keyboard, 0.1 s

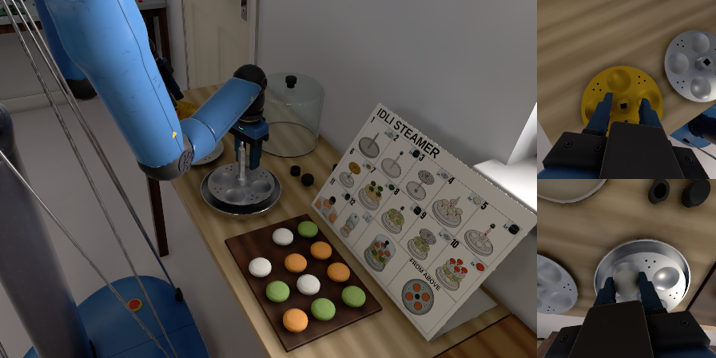R -20 675 918, 0 100 0, 74 0 -67, 40. L -259 681 1227, 49 86 -11, -21 0 -98, 46. Base. Camera 744, 3 63 78, 100 -5 0

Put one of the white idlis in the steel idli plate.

R> f3 x1
